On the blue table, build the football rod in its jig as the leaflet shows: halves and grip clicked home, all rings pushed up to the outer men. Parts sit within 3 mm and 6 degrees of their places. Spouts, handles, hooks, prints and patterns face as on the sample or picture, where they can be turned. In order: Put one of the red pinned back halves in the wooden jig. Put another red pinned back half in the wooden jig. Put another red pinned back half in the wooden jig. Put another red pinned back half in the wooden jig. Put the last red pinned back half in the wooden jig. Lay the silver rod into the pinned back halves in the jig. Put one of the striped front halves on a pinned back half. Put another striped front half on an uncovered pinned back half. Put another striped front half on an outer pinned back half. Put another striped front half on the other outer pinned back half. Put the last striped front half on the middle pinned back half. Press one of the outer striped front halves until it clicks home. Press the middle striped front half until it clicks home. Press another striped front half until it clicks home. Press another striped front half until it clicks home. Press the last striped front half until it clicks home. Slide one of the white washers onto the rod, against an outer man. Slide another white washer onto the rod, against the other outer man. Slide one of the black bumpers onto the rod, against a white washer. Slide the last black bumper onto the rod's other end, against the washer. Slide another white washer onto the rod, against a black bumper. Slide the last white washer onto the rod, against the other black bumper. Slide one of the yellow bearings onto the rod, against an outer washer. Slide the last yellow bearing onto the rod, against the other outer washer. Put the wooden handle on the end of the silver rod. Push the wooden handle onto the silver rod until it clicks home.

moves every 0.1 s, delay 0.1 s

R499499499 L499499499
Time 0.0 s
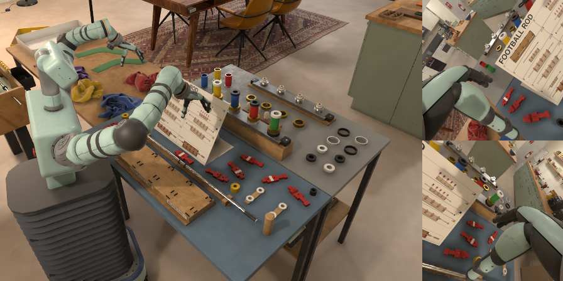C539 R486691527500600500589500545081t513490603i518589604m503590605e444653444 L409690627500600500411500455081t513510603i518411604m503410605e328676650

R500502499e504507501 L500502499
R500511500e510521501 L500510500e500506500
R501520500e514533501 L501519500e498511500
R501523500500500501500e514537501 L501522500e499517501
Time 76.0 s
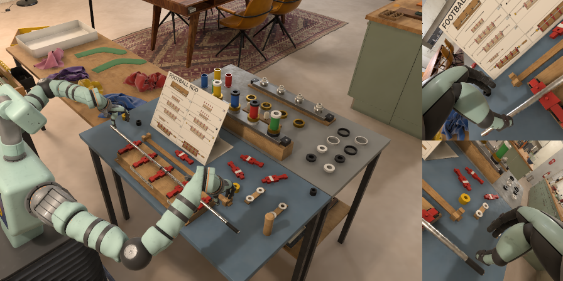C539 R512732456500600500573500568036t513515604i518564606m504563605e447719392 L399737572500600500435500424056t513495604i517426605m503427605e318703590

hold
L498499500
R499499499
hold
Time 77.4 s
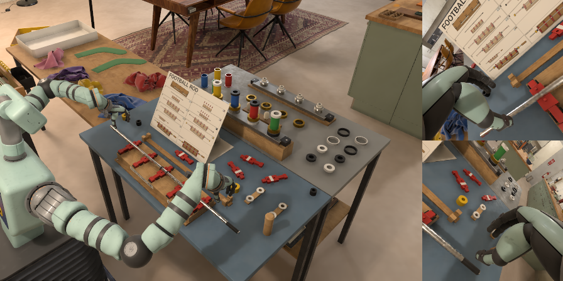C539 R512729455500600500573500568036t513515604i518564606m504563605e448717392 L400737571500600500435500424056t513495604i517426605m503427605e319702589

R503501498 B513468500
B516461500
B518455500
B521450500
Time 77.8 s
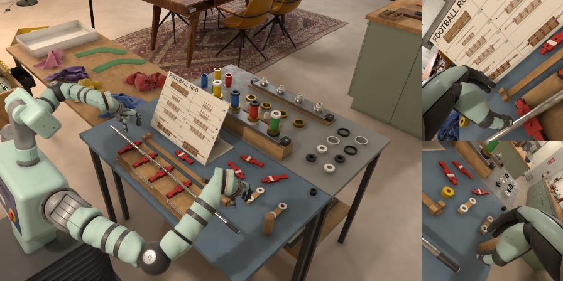C539 R528730448500600500573500568036t513515604i518564606m504563605e462717387 L416738564500600500435500424056t513495604i517426605m503427605e333703583

B523445500
B524441500
B525438500
B526437500
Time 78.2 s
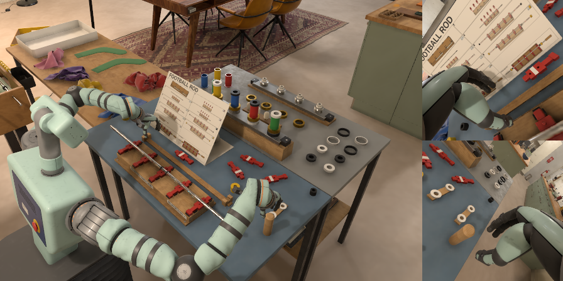C539 R552730437500600500573500568036t513515604i518564606m504563605e485717376 L440738553500600500435500424056t513495604i517426605m503427605e356702573

B526437500
B526437500
B525439500
B524441500
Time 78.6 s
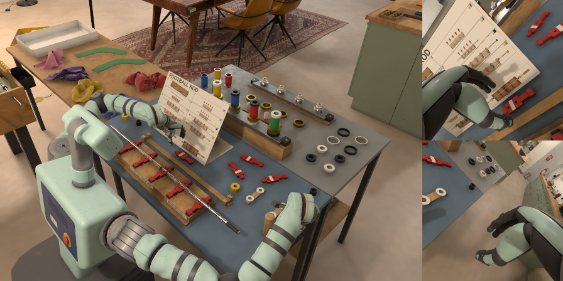C539 R580730424500600500573500568036t513515604i518564606m504563605e513717363 L468737540500600500435500424056t513495604i517426605m503427605e384702560

B522445499
B520450499
B519455500
B516462501
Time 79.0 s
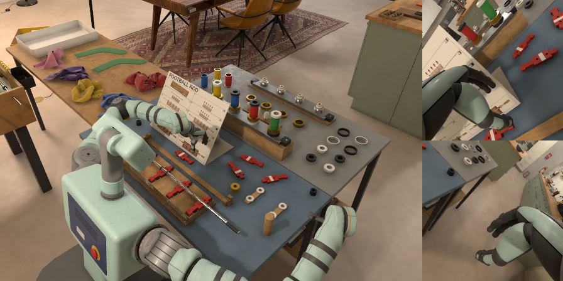C539 R604730413500600500573500568036t513515604i518564606m504563605e537717352 L491737529500600501435500424056t513495604i517426605m503427605e407702549

B513469500
B510477500
B506485500
B503493500
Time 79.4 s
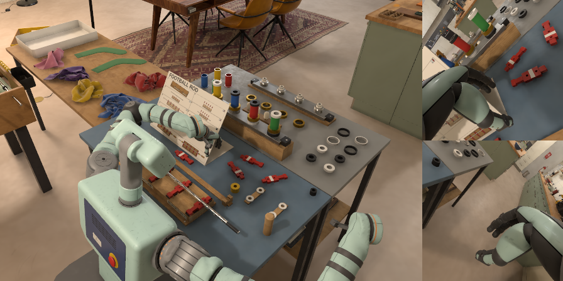C539 R616730408500600500573500568036t513515604i518564606m504563605e551717346 L504738524500600500435500424056t513495604i517426605m503427605e421702543

R496497500
hold
hold
hold
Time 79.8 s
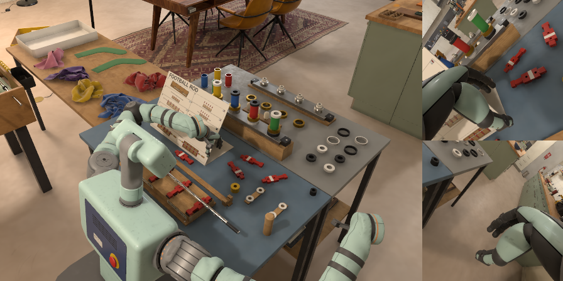C539 R616730408500600500573500568036t513515604i518564606m504563605e552717345 L504737524500600500435500424056t513495604i517426605m503427605e423702542

hold
hold
hold
hold
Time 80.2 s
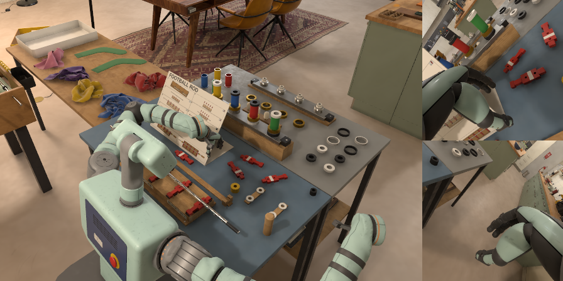C539 R617730408500600500573500568036t513515604i518564606m504563605e553717345 L505738524500600500435500424056t513495604i517426605m503427605e424702542

L506504505
L517510510500499500500
L527516516500497500500
L534520520500497499500
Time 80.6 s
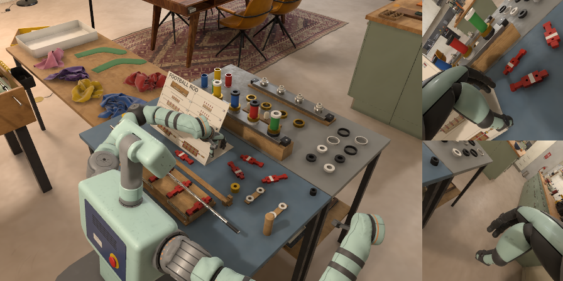C539 R617730408500600500573500568036t513515604i518564606m504563605e553717345 L510741527500600500436500423056t513495604i517426605m503427605e426705542

L538522523500497499500
L539524523500497499500
L539524523501497499500
L538523523501497499500
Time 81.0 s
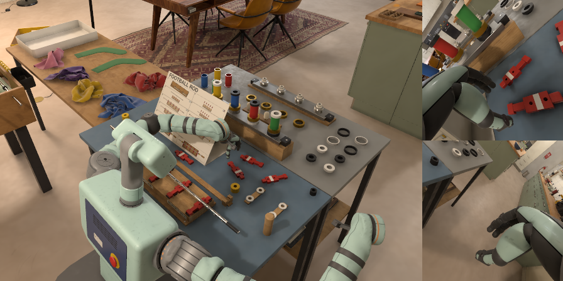C539 R617730408500600500573500568036t513515604i518564606m504563605e553717345 L527751537499600499440499420056t513495604i517426605m503427605e438713538

L537523523501497499500
L535521521
L526516516501498499500
L517510511
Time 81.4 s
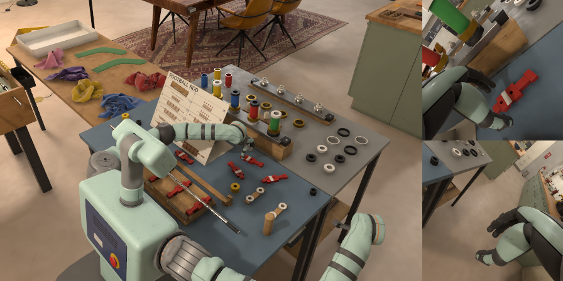C539 R617730408500600500573500568036t513515604i518564606m504563605e552717345 L543761546499600499443499418056t513495604i517426605m503427605e453719528

L508503506
hold
hold
hold
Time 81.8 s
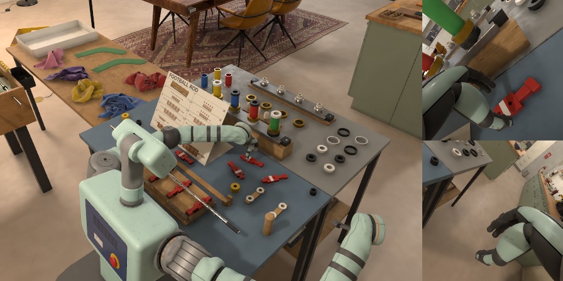C539 R617730408500600500573500568036t513515604i518564606m504563605e552717345 L547763548499600500444500417056t513495604i517426605m503427605e458720524

L502499496
L506498492500499499500
L504498493
hold
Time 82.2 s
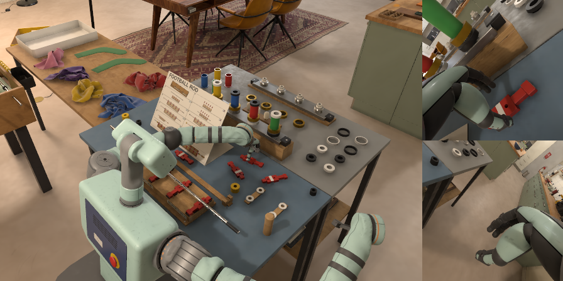C539 R617730408500600500573500568036t513515604i518564606m504563605e552717345 L549763546500600500444500417056t513495604i517426605m503427605e460720522

hold
hold
hold
L498505500t500496500i500502500m500503500
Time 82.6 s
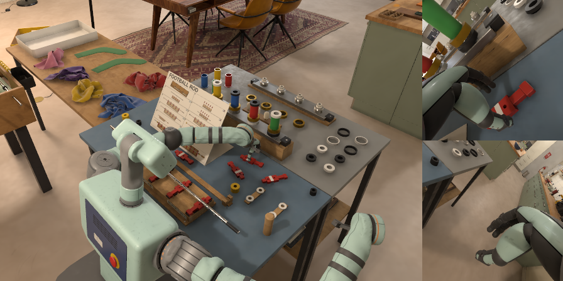C539 R617730408500600500573500568036t513515604i518564606m504563605e552717345 L549763546500600500444500417056t513495604i517426605m503427605e460720522

L499512499t500493500i500505500m500505500
L499515499500500501500t500494500m500505500
L498513499t500495500i500505500m500505500
L498508499t500496500i500505500m500505500
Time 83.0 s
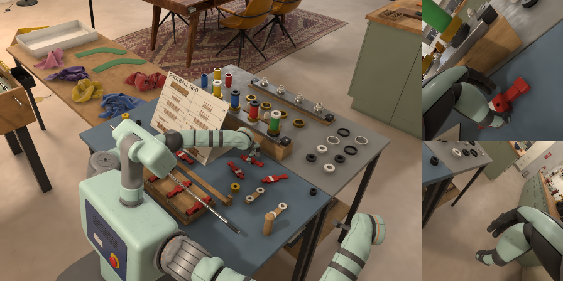C539 R617730408500600500573500568036t513515604i518564606m504563605e552717345 L549769546499600500444499417046t513489604i517430605m503431605e461722521

L498503500t500496500i500505500m500505500
Lt500496500i500505500m500505500
Lt500496500i500505500m500505500
Lt500496500i501505500m500505500
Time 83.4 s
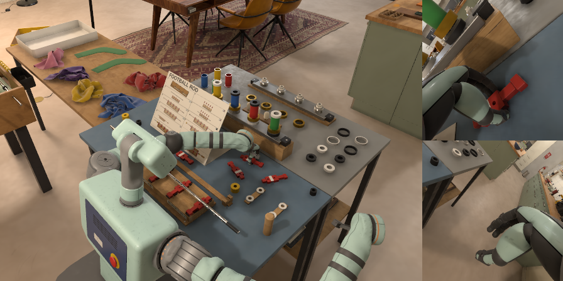C539 R617730408500600500573500568036t513515604i518564606m504563605e552717345 L549771546499600500444500417035t513485604i517436605m503437605e461723520

Lt500496500i501505500m500505500
Lt500496500i500505500m500505500
Lt500501500i500505500m500500499
Lt500496499i500502499m500501499
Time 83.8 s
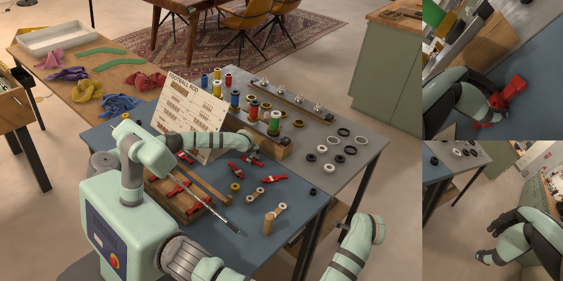C539 R617730408500600500573500568036t513515604i518564606m504563605e552717345 L549771546499600500444500417029t513483605i518441606m503441606e461723520

Lt500491498i500504499m500502499
L498496499t501487497i500505498m500504499
L498488499
L497477499t501489498i499507498
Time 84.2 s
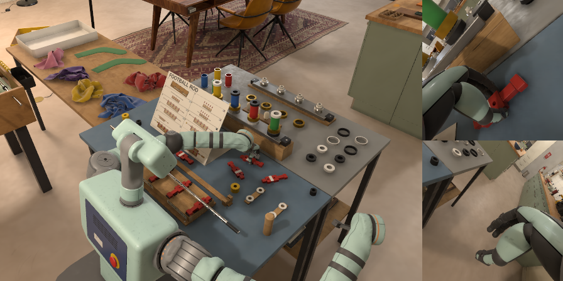C539 R617730408500600500573500568036t513515604i518564606m504563605e552717345 L549770546499600500444500417028t513482604i518441605m503441605e461723520

L494465497m500505499
L492457493e495480507
L487454490e492478510
L482455485e490480511
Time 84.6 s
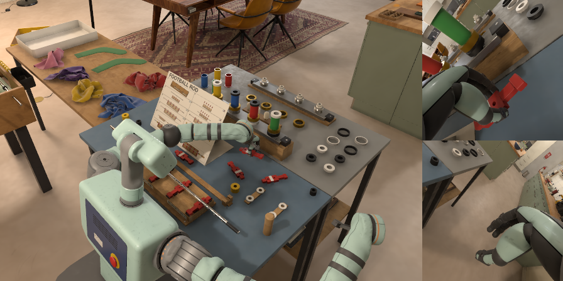C539 R617730408500600500573500568036t513515604i518564606m504563605e552717345 L547755544500600500444500417028t513482604i517442605m503442605e459717523

L477460479e485483513
L472466475
L468472471
L465478468
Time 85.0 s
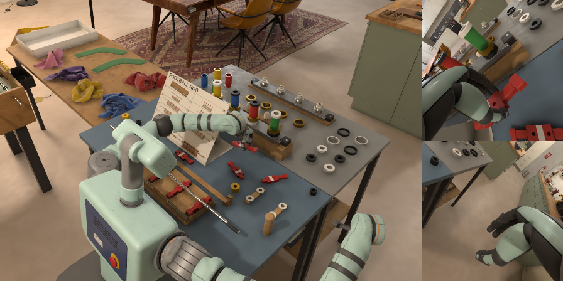C539 R617730408500600500573500568036t513515604i518564606m504563605e552717345 L537739534500600501444501417028t513482604i517442605m503442605e452709530

L465485468
L468489471
L475492477
L482495484
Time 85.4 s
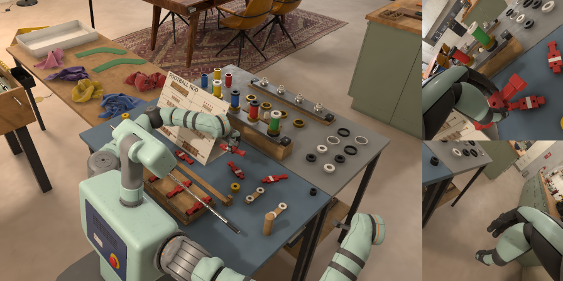C539 R617730408500600500573500568036t513515604i518564606m504563605e553717345 L523733522500600501444501417028t513482604i517442605m503442605e444702535

L490497492
hold
hold
hold
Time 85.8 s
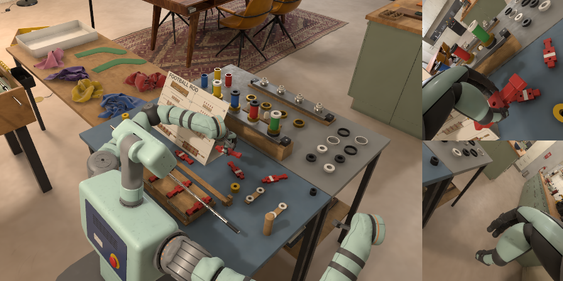C539 R617730408500600500573500568036t513515604i518564606m504563605e553717345 L520732519499600500444500417028t513482604i517442605m503442605e442700535

B498506500
B493515500
B488526499
Lt499489498i500506499 B484536500
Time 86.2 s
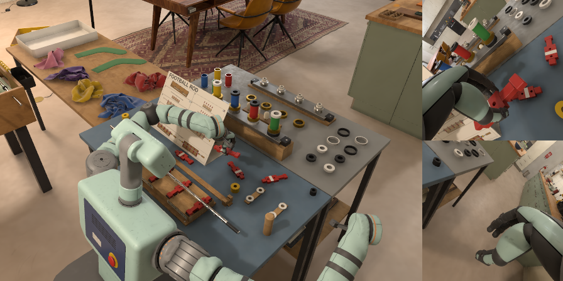C539 R614731409499600500573500568036t513515604i518564606m504563605e550717346 L517733520499600500444499417028t513482604i517442605m503442605e439700537

B480545500
B477551499
B476555499
B475557500
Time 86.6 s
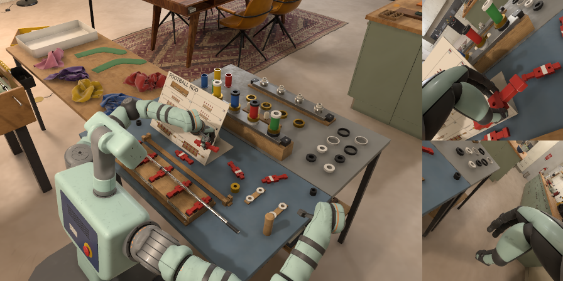C539 R591730418500600500573500568036t513515604i518564606m504563605e530717354 L495732529499600500444500417028t512482604i517442605m503441605e419700545

B474559500
B475557499
B477553499
B479546500
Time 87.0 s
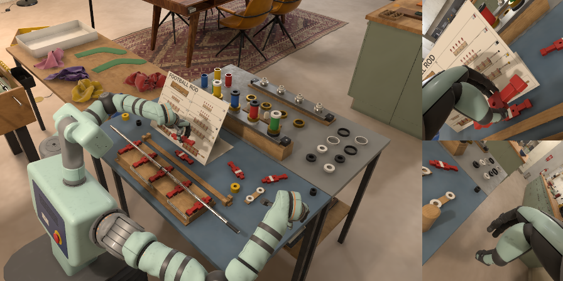C539 R566730429500600500573500568036t513515604i518564606m504563605e505717365 L470732540499600500444500417028t512482604i517442605m503441605e395700555

B482539500
B487530500
B492520500
B496509500
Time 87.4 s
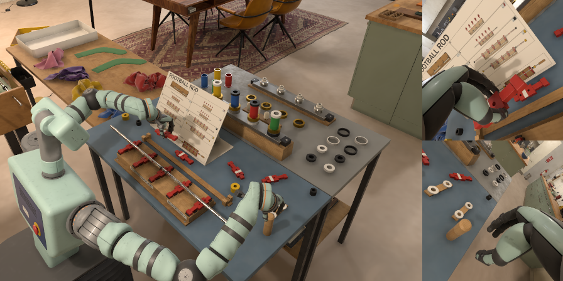C539 R549729436501600500573500568036t513515604i518564606m504563605e487717372 L453732547500600500444500417028t512482604i517442605m503441605e377700563

Lt501489498m500505498
hold
hold
hold
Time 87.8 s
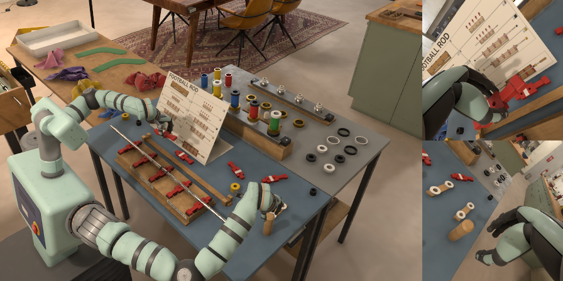C539 R550731436500600500573500568036t513515604i518564606m504563605e485717373 L453733547499600500444499417028t512482604i517442605m503442605e375700564

hold
hold
hold
hold
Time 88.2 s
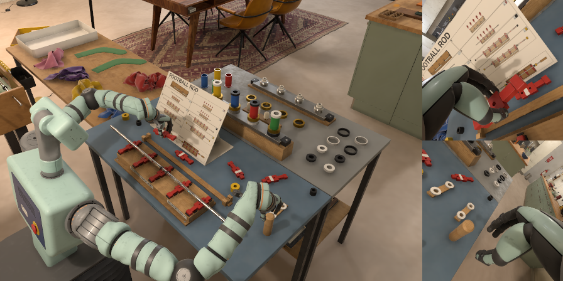C539 R549730436500600500573500568036t513515604i518564606m504563605e485717373 L453732547499600500444500417028t512482604i517442605m503442605e375700564

R496502510500501500500t500496500i500504500m500504500
R493505522500502500500t500491500i500509500m500510500
R491509534500503500500t500491500i500509500m500510500
R489513544500503500500t500493500
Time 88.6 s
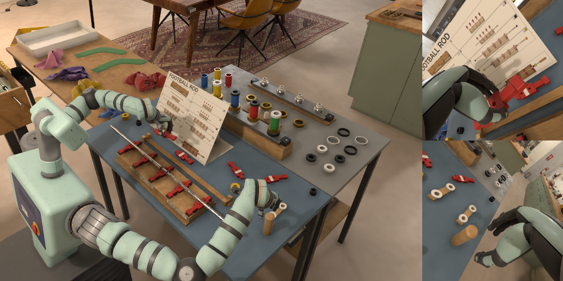C539 R548732442500600500575500566047t512510605i518569606m503569605e486718375 L453732547499600500444500417028t512482604i517442605m503442605e375700564

R488515548500503499500
R488515549501504499500
R488515549501504500500
R487515549500503500500e508517541
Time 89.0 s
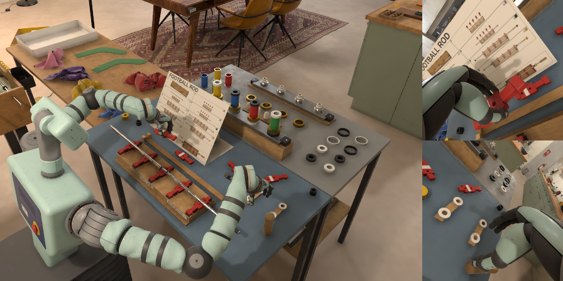C539 R543740463500600500579500562056t512505605i518573606m503574605e490723387 L453733547499600500444500417028t512482604i517442605m503442605e375700564

R487515549500503500500
R488516550501504500500
R488515550501504499500
R487515549500504499500
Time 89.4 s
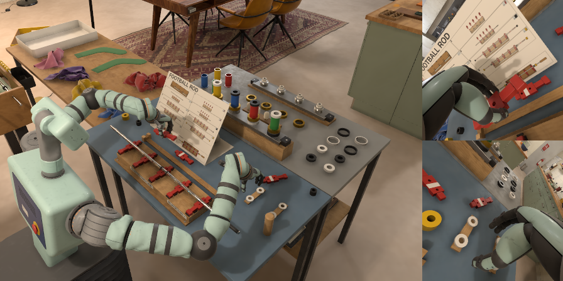C539 R539747486499600500582500557056t512505605i518573606m503574605e493728405 L453732547499600500444500417028t512482604i517442605m503442605e375700564

R487515548500504500500
R488516549501504500500
R488516549501504499500
R488516548500504499500
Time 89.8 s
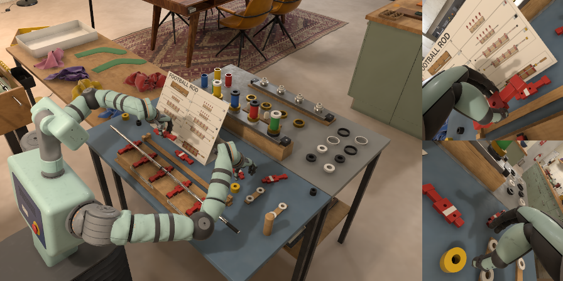C539 R534755508499600500585501552056t512505605i518573606m503574605e491731425 L453732547499600500444500417028t512482604i517442605m503442605e375700564

R489516546500503500500
R489514543501503500500
R491510533501503499500
R494507521
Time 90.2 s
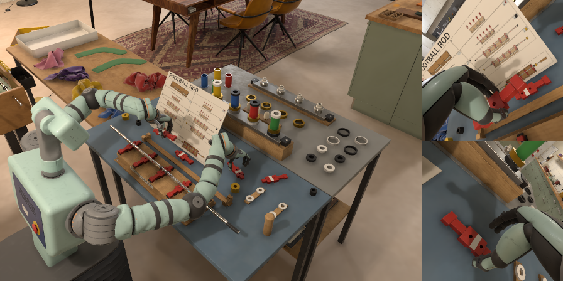C539 R530762528499600500588501548056t512505605i518573606m503574605e485731445 L453733547499600500444500417028t512482604i517442605m503442605e375699564

R497503509
R499500501
hold
hold
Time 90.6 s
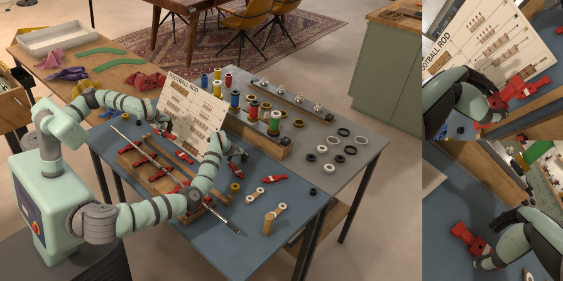C539 R529764532500600500588500547056t512505605i518573606m503574605e482730451 L453732547499600500444500417028t512482604i517442605m503442605e375699564

hold
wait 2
R499499498
hold
hold
